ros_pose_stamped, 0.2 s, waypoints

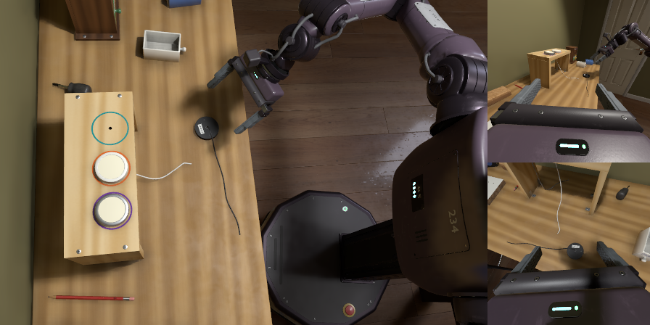R 482 -237 144, 57 36 -74, 54 -84 0, 110. L 428 270 192, 47 -88 -7, -88 -47 2, 110. Camera 574 163 988, -15 -31 -94, -99 -3 17
right_pose: {position: {x: 0.4817, y: -0.2368, z: 0.1442}, orientation: {x: -0.896, y: -0.261, z: -0.345, w: 0.101}}
right_gripper: {position: 0.1100}
left_pose: {position: {x: 0.4278, y: 0.2699, z: 0.1921}, orientation: {x: 0.630, y: -0.371, z: 0.582, w: 0.356}}
left_gripper: {position: 0.1100}

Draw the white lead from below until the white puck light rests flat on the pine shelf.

right_pose: {position: {x: 0.4800, y: -0.2382, z: 0.1470}, orientation: {x: -0.896, y: -0.261, z: -0.344, w: 0.102}}
left_pose: {position: {x: 0.4285, y: 0.2701, z: 0.1921}, orientation: {x: 0.630, y: -0.371, z: 0.582, w: 0.356}}
